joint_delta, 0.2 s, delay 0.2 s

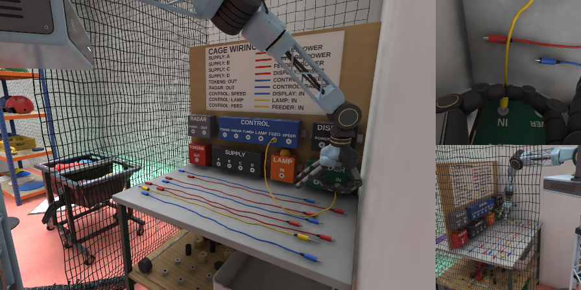R joints -20 87 -34 61 -117 -42 22, 909 70 50, 12 10 -99, -60 80 0, 0, tips 0 -17 159, 30 120 161, 0 4 161, -30 126 155. Torso joints 793. Base. Camera 228 -479 390, 38 90 -22, 92 -39 0

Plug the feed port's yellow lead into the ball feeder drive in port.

R500509494477497492515500t500510494i500504496m500483488r500500500 B500500500
